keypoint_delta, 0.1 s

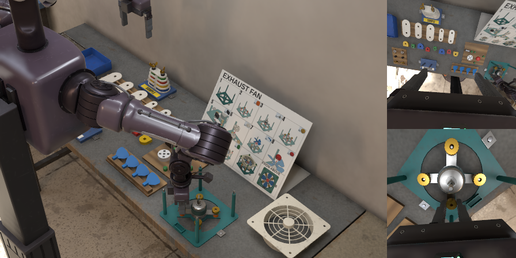R -50 1412 1246, 0 100 0, 4 0 -100, 24. L -201 985 1673, 0 100 0, 73 0 -68, 110. Base. Camera 1452, -1 65 76, 100 1 0

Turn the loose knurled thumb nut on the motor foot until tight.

R500500500523500503479500497 L500500500 B500500500
